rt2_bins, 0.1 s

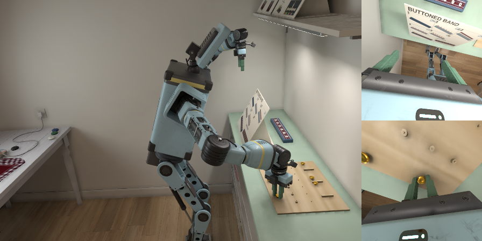R 427 -453 825, -1 0 -100, 65 -76 0, 21. L 379 338 1249, 0 0 -100, 0 -100 0, 110. Base. Camera 126 -1558 1670, -9 92 -37, 99 5 -10

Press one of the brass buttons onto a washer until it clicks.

0 128 128 128 128 128 128 255 128 128 128 128 128 128 0 128 128 128
